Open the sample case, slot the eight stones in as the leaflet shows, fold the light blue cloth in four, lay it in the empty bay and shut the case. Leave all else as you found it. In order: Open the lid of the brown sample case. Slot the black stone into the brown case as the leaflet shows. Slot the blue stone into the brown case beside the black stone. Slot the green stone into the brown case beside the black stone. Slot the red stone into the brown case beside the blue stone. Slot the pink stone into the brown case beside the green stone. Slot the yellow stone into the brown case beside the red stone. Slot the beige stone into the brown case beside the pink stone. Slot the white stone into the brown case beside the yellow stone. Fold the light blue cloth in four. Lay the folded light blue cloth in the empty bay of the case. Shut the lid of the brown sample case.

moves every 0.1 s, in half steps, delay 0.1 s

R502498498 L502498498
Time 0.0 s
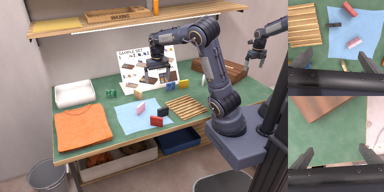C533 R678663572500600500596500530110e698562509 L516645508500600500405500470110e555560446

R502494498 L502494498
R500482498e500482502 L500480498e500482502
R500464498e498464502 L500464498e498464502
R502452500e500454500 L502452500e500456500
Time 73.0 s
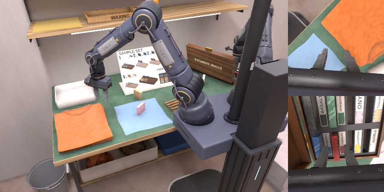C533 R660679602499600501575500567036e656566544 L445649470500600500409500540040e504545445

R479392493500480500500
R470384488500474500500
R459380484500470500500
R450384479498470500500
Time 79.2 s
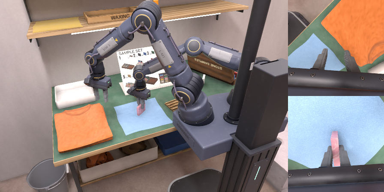C533 R491688508500600500416500555014e563596509 L444650470500600500409500540040e504545445

R543434518500510500500
R569428530500518500500
R589428541500524500500
R600434545500526500500
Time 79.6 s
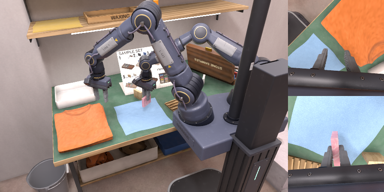C533 R505674514499600500423499564014e574577515 L444649470500600500409500540040e504545445

R604440547500528500500
R606442546500528498500
R604446547500526498500
R607446548500528498500
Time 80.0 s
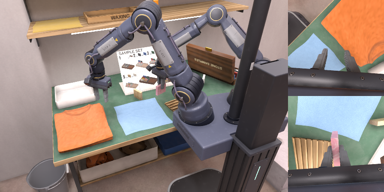C533 R527661524499600501438499579014e594560521 L444649470500600500409500540040e504545445

R607450548500528498500
R609450550500528500500
R607452548500526500500
R607452548500528498500
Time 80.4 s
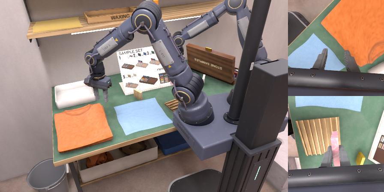C533 R550651535499600501456499590014e615549521 L444649470500600500409500540040e504545445

R607450550500528498500
R607452552500528500500
R608452554500528500500
R605452553500528498500
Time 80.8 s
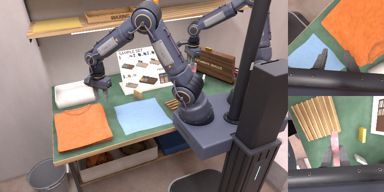C533 R573641546499600500476499597014e635542517 L444649470500600500409500540040e504545445

R606452555500528498500
R604452555500528500500
R605450553500526500500
R608450546500526500500
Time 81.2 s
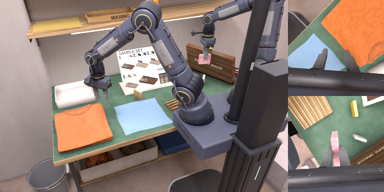C533 R596630557500600500497500600014e650540510 L444649470500600500409500540040e504545445

R612454541500528500500
R611460537500528500500
R610468542500526498500
R611476550500526498500
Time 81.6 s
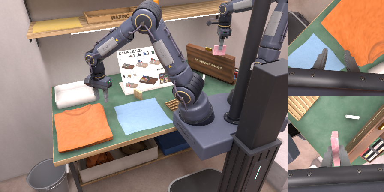C533 R621622566499600500518500598014e659540502 L444649470500600500409500540040e504545445

R605494561502528500500
R602510571502528500500
R585530578500526498500
R570546586500528498500
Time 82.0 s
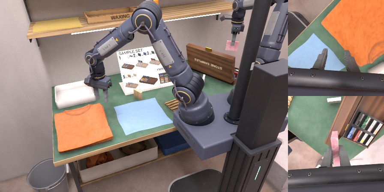C533 R642624581500600500538501593014e659542509 L445649470500600500409500540040e504545445

R555562591502528500500
R540572589502526500500
R528580587502526500500e470554596
R517584586502526500500
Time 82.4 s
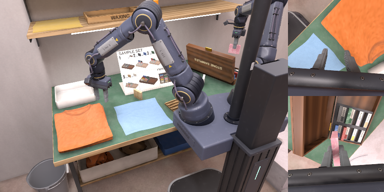C533 R652639601500600499556501583014e654551529 L445649470500600500409500540040e504545445

R511590583502528500500
R507594582502528500500
R502598577502524500500
R500596565502520500500
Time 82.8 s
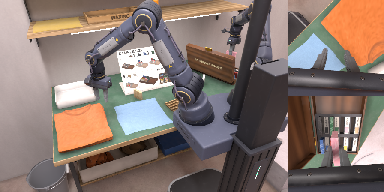C533 R655660619500600499571500570014e650569548 L445649470500600500409500540040e504545445

R497586543502512502500
R495574523
R495556509502502500500
R498540500
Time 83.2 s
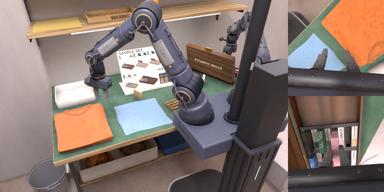C533 R654676626500600500575500566014e649582556 L445649470500600500409500540040e504545445

R500520498500500500500
R500506498
hold
hold
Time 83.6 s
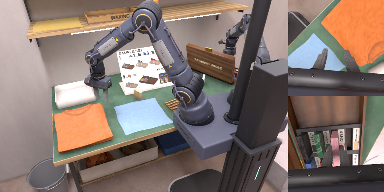C533 R654679626500600500575500566014e649583557 L445649470500600500409500540040e504545445

hold
hold
R500496498
R498496498
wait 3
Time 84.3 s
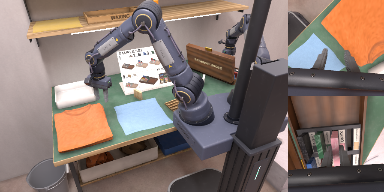C533 R654679626500600500575500566014e649583557 L445649470500600500409500540040e504545445

R502506498
R502514498
R502516498
R500512498
R500516498
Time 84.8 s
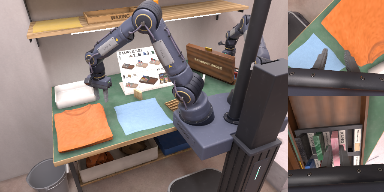C533 R654682626500600500575500566014e649585557 L445649470500600500409500540040e504545445

R500522498
R502522498
R502520498
R502512498
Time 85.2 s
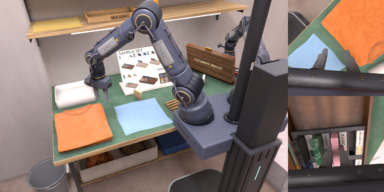C533 R654687626500600500575500566014e649588559 L445649470500600500409500540040e504545445

hold
hold
R500500498500500500522
hold
hold
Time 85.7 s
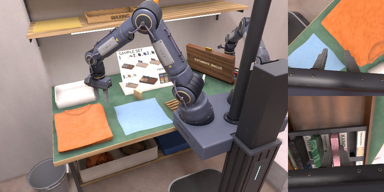C533 R654688625500600500575500566015e649588559 L445649470500600500409500540040e504545445

hold
hold
hold
R502486498
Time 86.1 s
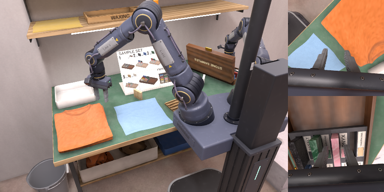C533 R654688625500600500575500566036e649588559 L445649470500600500409500540040e504545445

R502462498
R499438494500498500500
R496422486500494500500
R492412473500488500500
